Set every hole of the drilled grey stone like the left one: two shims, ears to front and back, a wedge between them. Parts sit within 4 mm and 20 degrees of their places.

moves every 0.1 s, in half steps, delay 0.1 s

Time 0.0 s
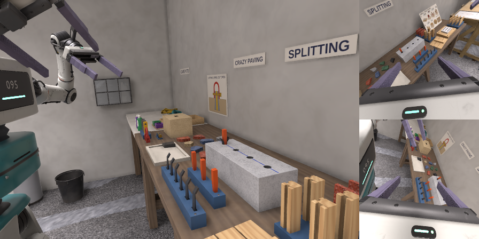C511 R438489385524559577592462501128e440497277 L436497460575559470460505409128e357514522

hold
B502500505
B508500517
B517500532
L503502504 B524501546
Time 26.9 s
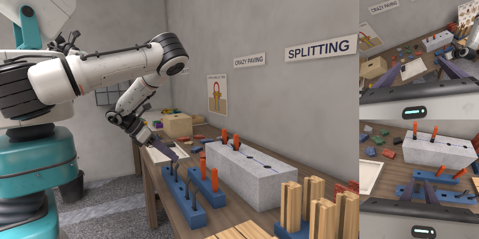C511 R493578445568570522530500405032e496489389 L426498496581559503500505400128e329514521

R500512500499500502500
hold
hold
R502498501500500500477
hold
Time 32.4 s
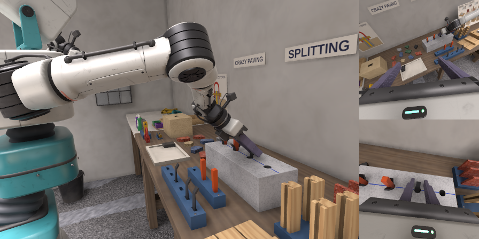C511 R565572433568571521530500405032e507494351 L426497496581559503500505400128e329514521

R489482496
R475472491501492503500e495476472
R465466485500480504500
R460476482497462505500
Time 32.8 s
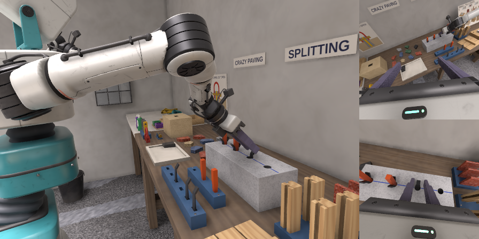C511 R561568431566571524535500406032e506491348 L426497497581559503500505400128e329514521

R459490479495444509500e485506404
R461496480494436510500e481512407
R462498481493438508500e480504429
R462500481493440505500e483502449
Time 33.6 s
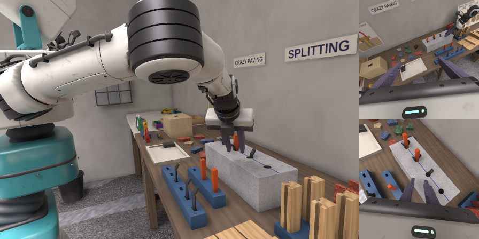C511 R544566422521581555593500465032e499493319 L426497496581559503500505400128e329514521

R449502476487422502500e507526508
R446502474487416499500
R444502473487412495500
R441504470486408492500
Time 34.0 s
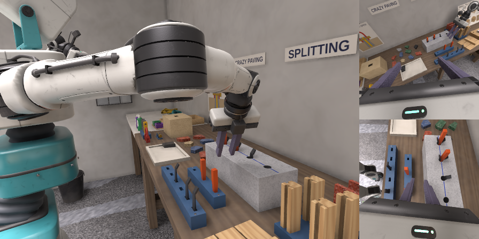C511 R533566417488586550597500523032e500500319 L426497496581559503500505400128e329514521

R439504470486404492500
R435506468487400490500e515490547
R436508467490398485500e512486541
R441510467491398483500e508490534
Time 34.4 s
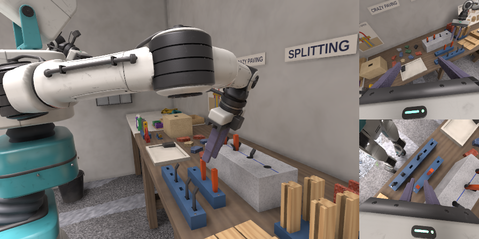C511 R520567410467591523556499583032e504499328 L426497497581559503500505400128e329514521

R442518468495400484500e506492526
R446530470498402483500
R456540476501420487500
R472546484501452494500
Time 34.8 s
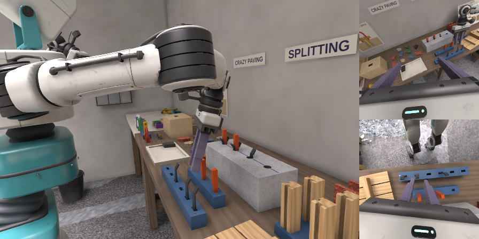C511 R507572403473596496484500599032e505498334 L426497496581559503500505400128e329514521

R488544493499480497500
R497534498500494500500
R500520500
R500508500
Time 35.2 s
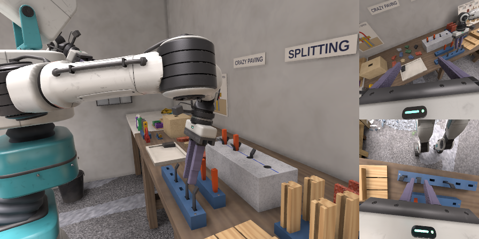C511 R505581402475597492469500595032e506501335 L426497496581559503500505400128e329514521

hold
hold
R500500500500500500477
hold
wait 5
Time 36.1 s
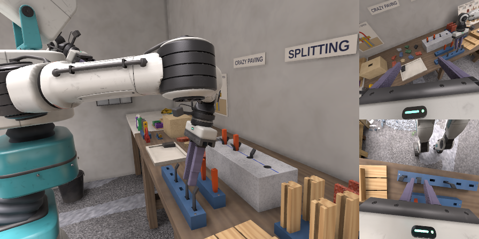C511 R505581402475597492469500595028e506502335 L426497496581559503500505400128e329514521

hold
R500498500
R500488500500500500495
R500474500
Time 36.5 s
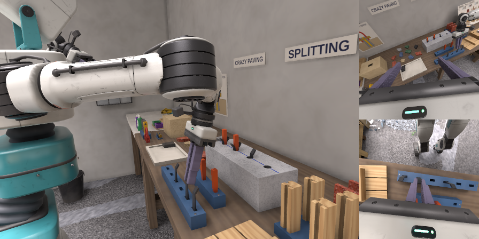C511 R505581402475597492469500595013e506502335 L426497496581559503500505400128e329514521

R500456500
R500440500500506500500
R505434498500534500500
R509434496500564500500e486472463
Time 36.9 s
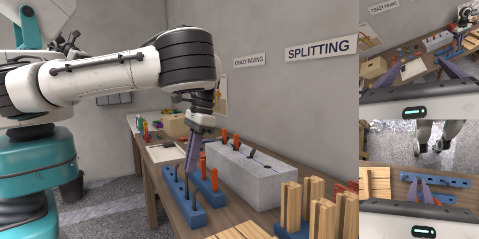C511 R505570402475597494475500597013e505498334 L426497497581559503500505400128e329514521

R512430495499584502500
R514428496499596502500
R521436500499600502500
R527448506499600502500
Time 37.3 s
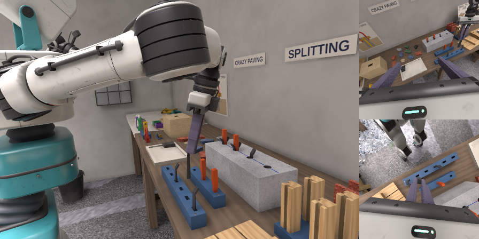C511 R508555401476597511540500592013e501493323 L426497496581559503500505400128e329514521

R533462514499600502500e485482473
R543474522498600499500
R550488530498600499500
R554498535500600500500
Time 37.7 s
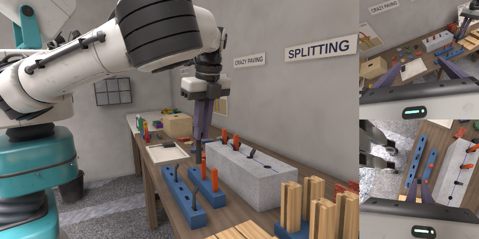C511 R516547404490597523592500539013e498490318 L426497496581559503500505400128e329514521

R558500539500600500500
R559500542500602500500e511472543
R560500545500602500500
R559500546500600500500
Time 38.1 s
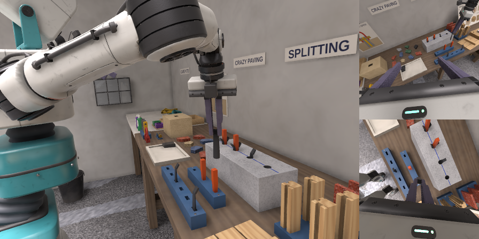C511 R529548413509597524593500464013e500486324 L426497496581559503500505400128e329514521

R561502547500600500500
R562504548501598498500
R563506544501576498500
R560508536501548498500
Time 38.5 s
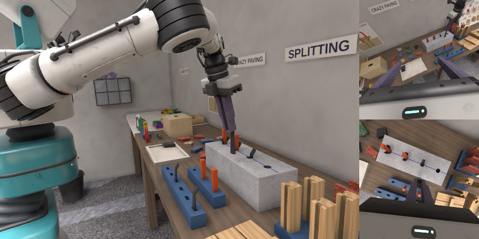C511 R543548424523597512545500411013e503481342 L426497496581559503500505400128e329514521

R548510525501524498500
R531508515
R513504505
hold
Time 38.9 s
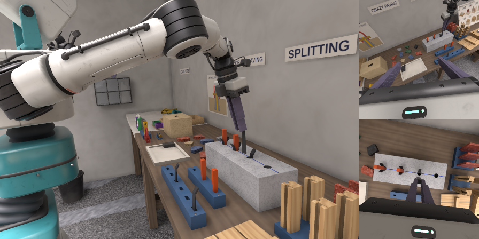C511 R552550429525597508530500405013e504483354 L426497496581559503500505400128e329514521

hold
hold
R512502502
R522506505
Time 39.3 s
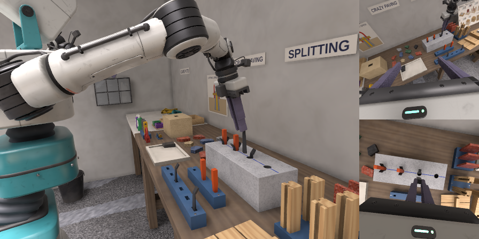C511 R552550428525596508531500405013e504483354 L426497496581559503500505400128e329514521

R519514506
R514522503
R509526500
R504530500e503508504
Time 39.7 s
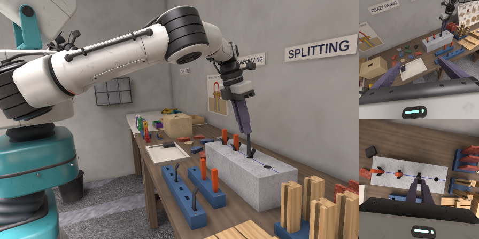C511 R556554429525597508531500405013e505485357 L426497496581559503500505400128e329514521

R500542500e503512502
R498554499e505518503
R498560499
R498558499
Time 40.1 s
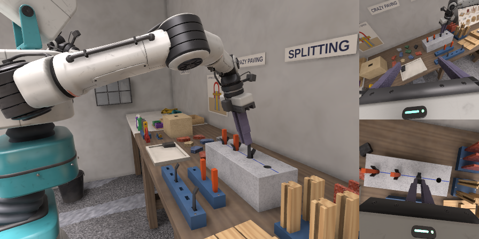C511 R556564429525597508531500405013e506488358 L426497496581559503500505400128e329514521

R500544500
R500526500
R500512500
hold
